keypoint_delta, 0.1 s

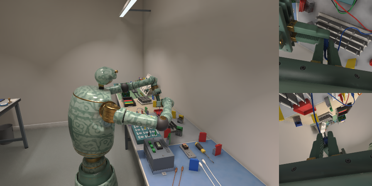R 174 520 1374, -21 43 88, -98 -12 -17, 11. L 172 499 1391, 26 89 -38, -19 43 88, 10. Base. Camera 730, 0 28 96, 100 1 0

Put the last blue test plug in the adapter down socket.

R500500500489499498511501502 L500501501501495490497504508 B500500500
